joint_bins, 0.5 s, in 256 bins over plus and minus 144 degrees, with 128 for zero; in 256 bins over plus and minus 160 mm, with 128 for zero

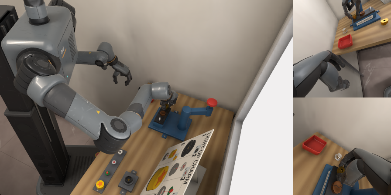R joints 59 42 -81 101 48 -40 29, 553 30 76, 1 -1 -100, 59 81 0, 16, tips 17 31 123, 25 65 125, 6 63 124, -13 40 60. L joints -42 12 -20 141 -7 -67 15, 314 236 44, -10 -1 -99, -99 -5 11, 40, tips 17 -18 123, 26 -75 124, 6 -75 125, -13 -40 67. Torso joints 727. Base. Camera 385 -759 932, 6 70 -71, 100 -2 6

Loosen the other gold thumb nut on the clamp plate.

133 123 133 114 171 119 64 3 128 128 128 128 128 128 128 128 128 128 129 126 128 128 128 128 128 128 128 108 128 128 128 128 128 128 128 128 128 128 128 128 127 128 128 128
